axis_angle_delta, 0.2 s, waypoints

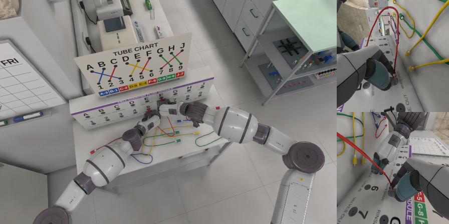R 948 -79 1044, 85 4 -52, -2 100 5, 0, tips 22 46 153, 24 72 155, 9 55 79. L 950 3 946, 87 -3 -50, 0 100 -6, 0, tips 23 -44 152, 25 -71 154, 9 -56 79. Base. Camera 428 47 2002, 42 -13 -90, -29 -96 0

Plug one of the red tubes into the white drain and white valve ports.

right position: 0.4 -0.1 -0.2; thumb: 0.0 0.3 -0.1; index: 0.0 -0.3 -0.1; middle: 0.0 0.0 0.0
left position: 0.4 0.1 -0.2; rotation: 0.45 -0.38 0.81 0.2; thumb: 0.0 -0.3 -0.1; index: 0.0 0.3 -0.1; middle: 0.0 0.0 0.0
base: 0.0 0.0 0.0
